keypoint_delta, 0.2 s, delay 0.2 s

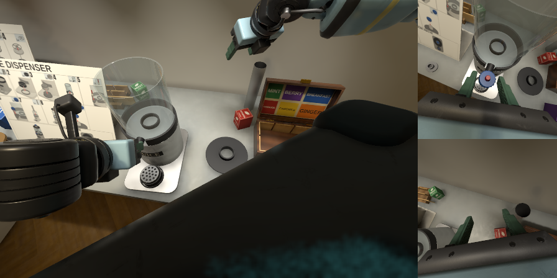R 95 264 487, -22 81 54, 93 1 38, 65. L -189 327 195, -4 78 62, 100 0 7, 45. Base. Camera 545, 0 83 55, 100 0 0

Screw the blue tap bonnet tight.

R500500500 L542499517405501504432500433
